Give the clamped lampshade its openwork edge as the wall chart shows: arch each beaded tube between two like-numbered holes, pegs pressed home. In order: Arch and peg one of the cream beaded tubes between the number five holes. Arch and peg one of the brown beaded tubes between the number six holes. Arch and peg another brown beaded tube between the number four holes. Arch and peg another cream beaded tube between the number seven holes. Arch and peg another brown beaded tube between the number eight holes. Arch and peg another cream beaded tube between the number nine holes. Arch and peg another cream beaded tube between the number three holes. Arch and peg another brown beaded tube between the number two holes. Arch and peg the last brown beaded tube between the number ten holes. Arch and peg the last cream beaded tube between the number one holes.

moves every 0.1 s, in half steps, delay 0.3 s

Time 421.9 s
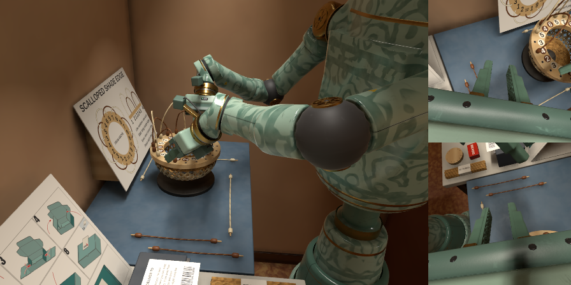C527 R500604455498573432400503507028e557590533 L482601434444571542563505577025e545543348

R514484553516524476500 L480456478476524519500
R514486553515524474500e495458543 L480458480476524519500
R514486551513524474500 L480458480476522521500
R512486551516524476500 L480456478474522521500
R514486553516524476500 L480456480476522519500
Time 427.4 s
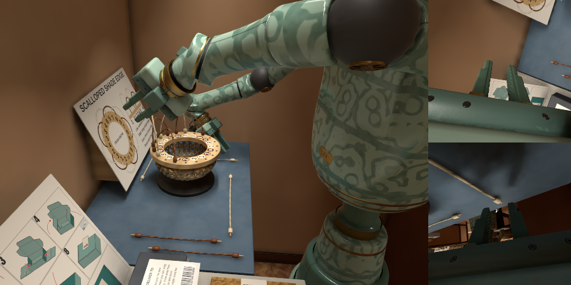C527 R521652532565570470542500591028e551583538 L464567417430562537566575499025e548510344

R500498500502500500500
hold
hold
R508504497
R515510492
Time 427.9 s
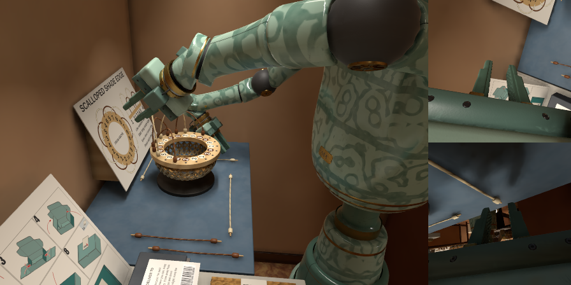C527 R521652532564571471542500591028e551584536 L464567417430562537566575499025e548510344

R521516490e521504510
R525520487e523506510
R521520490498500502500e520510502
R517520490
R510516495
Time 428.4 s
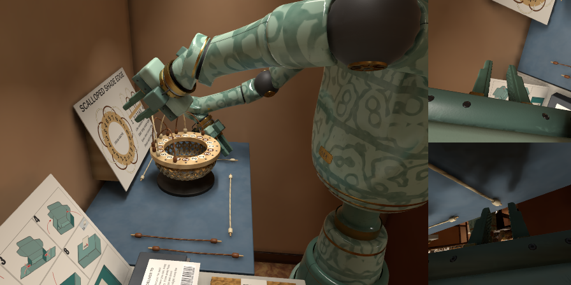C527 R525656530565571471542500591028e555586537 L464567417430562537566575499025e548510344

R504512498
hold
hold
hold
R500500502502500500472
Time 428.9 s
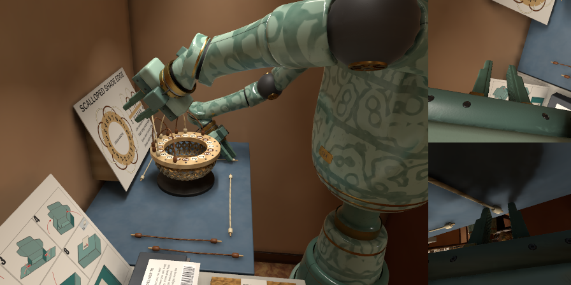C527 R527660529564571470542501591028e557588536 L464567417430562537566575499025e548510344

hold
R500500500500500500500
R502500498
R500494500500500502500
R500482500502500504500
R498470502503500508500
